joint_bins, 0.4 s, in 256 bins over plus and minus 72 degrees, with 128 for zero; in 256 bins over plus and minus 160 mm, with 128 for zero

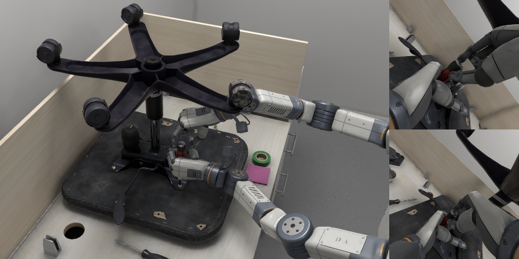R joints 73 29 -53 76 54 -56 15, 647 -88 225, 33 15 -93, 85 37 36, 10, tips 16 30 124, 15 64 125, 7 45 62, -10 43 56, -22 42 51. L joints 66 -12 -83 35 141 41 19, 691 -132 177, 70 -72 0, -72 -70 0, 31, tips 15 12 123, 19 -34 70, 5 -34 70, -9 -32 70, -19 -32 66. Torso joints 481. Camera 344 779 1033, 23 -74 -63, -95 -32 3

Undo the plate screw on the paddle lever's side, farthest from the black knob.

128 128 128 128 128 128 128 46 128 116 130 127 140 130 128 128 130 128 127 131 128 127 129 128 128 128 128 128 128 128 87 128 128 128 128 123 130 128 128 128 128 128 128 128 128 128 128
